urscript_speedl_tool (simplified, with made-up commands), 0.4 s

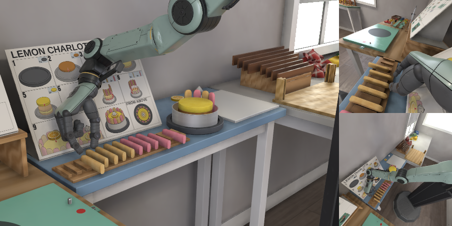R -207 450 1063, 28 92 -27, -76 3 -65, 11, tips 19 34 149, 21 78 150, 8 52 90, -14 48 80. Base. Camera 486, 1 32 95, 100 -2 0

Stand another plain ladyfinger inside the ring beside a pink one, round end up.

speedl(in_tool([0.033, -0.001, 0.017, 0.01, 0.17, -0.01]), a=5)
rq_move(229)
set_thumb([0.000, 0.000, 0.000])
set_index([0.000, 0.000, 0.000])
set_middle([0.000, 0.000, 0.000])
set_ring([0.000, 0.000, 0.000])
set_base([0.000, 0.000, 0.000])
